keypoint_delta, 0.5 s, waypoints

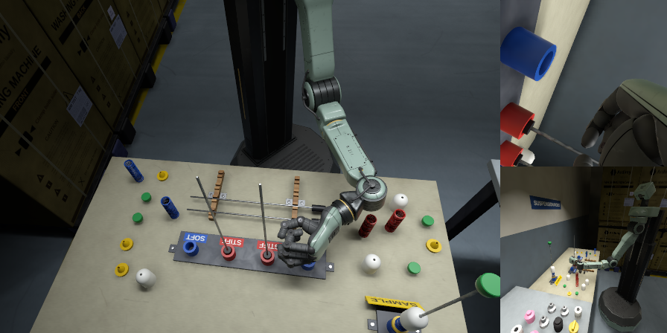R 4 765 287, -97 19 14, -15 -2 -99, 2, tips 22 41 129, 24 72 130, 8 52 88, -13 48 78. Base. Camera 888, -7 83 56, 100 8 0

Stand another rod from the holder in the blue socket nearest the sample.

R486492585521573465526572474t500500500i500500500m500499501r500500500 B500500500
